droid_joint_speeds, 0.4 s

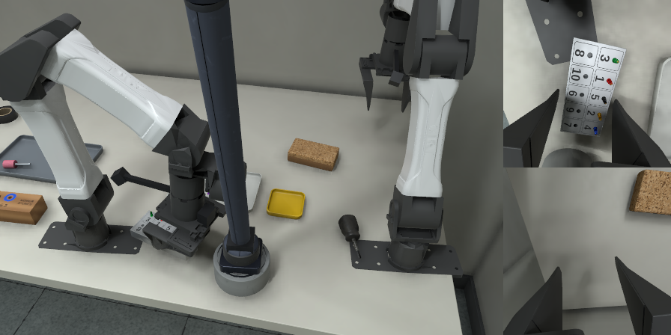R joints 0 25 74 81 89 1, 397 -295 122, -1 1 -100, 1 100 1, 75. L joints 95 -7 135 59 92 -18, 67 149 26, 5 11 -99, 92 -39 0, 75. Camera -465 -58 647, 76 7 -64, 8 -100 0

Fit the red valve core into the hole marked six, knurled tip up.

[0.00, 0.00, 0.00, 0.00, 0.00, 0.00, 0.00, 0.00, 0.02, 0.05, -0.07, 0.00, 0.00, 0.00]
